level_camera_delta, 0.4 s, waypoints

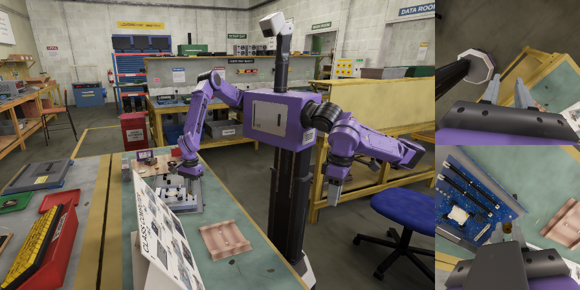R -117 518 876, 0 100 0, 86 1 -51, 20. L 363 423 659, 0 100 0, -63 0 -78, 33. Base. Camera 599, -1 34 94, 100 2 0

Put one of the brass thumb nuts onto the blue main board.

R502535492499491500480 L500500500 B500500500
